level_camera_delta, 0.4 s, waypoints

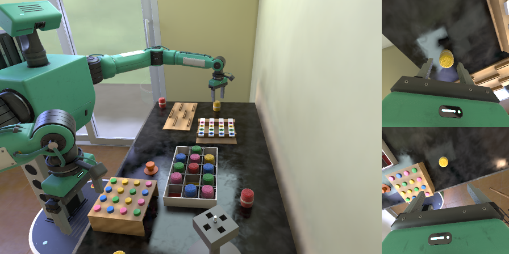R -267 443 390, 0 100 0, -28 0 -96, 110. L 141 599 1336, 0 100 0, -78 0 -63, 63. Base. Camera 684, -2 51 86, 100 4 0

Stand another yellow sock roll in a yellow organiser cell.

R500500500 L496530499500500500500 B500500500
